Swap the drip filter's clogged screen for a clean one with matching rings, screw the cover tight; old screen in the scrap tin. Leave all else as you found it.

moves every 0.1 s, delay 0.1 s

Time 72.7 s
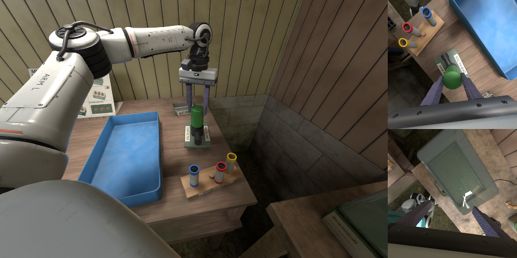C538 R618538225500600500582500443128e600492155 L505575368500600500408499539054e441514329 E535538

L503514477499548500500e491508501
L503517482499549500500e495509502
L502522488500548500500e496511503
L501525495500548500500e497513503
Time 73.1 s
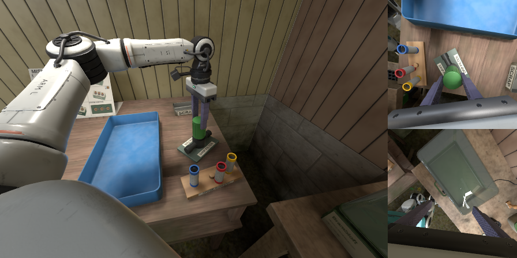C538 R618538225500600500582500443128e600492155 L507584358500600500459500591054e437518330 E535538

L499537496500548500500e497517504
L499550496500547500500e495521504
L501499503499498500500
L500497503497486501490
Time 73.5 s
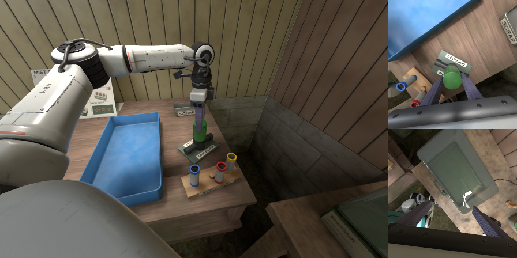C537 R618539225500600501582500443128e600493157 L508585360502600503529497596055e438521333 E535538

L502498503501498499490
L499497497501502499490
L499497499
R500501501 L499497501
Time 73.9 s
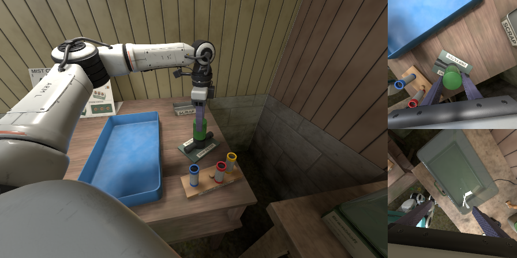C537 R618538225500600500582500443128e600492156 L508584359501600501517499599054e438520331 E535538

L499500501501500500522
hold
R500500499 L500500500
hold
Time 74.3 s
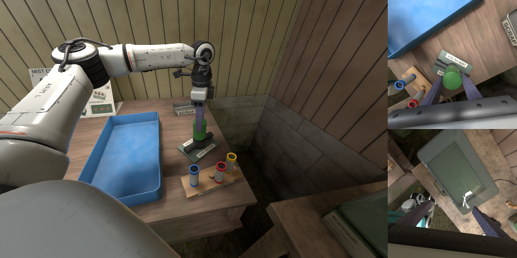C538 R618538225500600500582500443128e600492155 L508585359501600500517500599057e438520331 E535538

hold
hold
L500502500500504500500
L500504499500514500500
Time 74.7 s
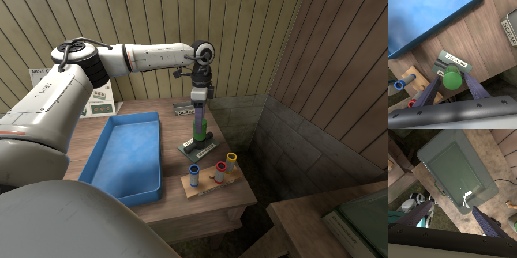C538 R618538225500600500582500443128e600492155 L508585359501600501517499598076e438520331 E535538

L500507499500525500500
L500511500500536500500e500504502
L500512501500543500500e501504502
L500513500500546501500
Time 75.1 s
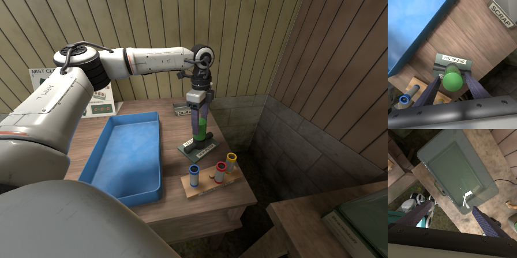C538 R618539225500600500582500443128e600492155 L508588359501600501551499586076e437522331 E535538

L500513500500547501500
L500512500500547500500
L500512500500546500500
L500512500500546500500
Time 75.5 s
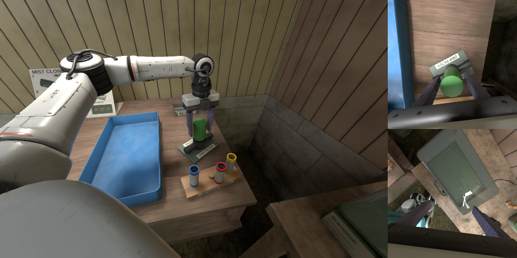C538 R618539225500600500582500443128e600492155 L508594359500600500595500532076e437526332 E535538

L500512500500547500500e501504501
L499513500500547500500
L500513500500544500500
L500515500500538500500
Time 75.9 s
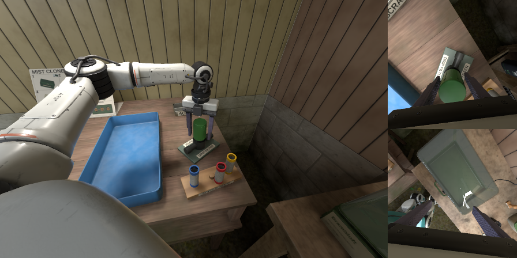C538 R618539225500600500582500443128e600492155 L508599359500600500596500470076e437529333 E535538

L500516500500529500500
L500515500501515500500
L500512500
L500507500500500500500
